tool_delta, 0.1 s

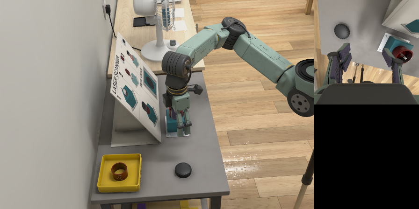R 15 817 851, 0 100 0, -33 0 94, 78. Base. Camera 954, -5 65 76, 100 7 0

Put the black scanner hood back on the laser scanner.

R514453502500500485500
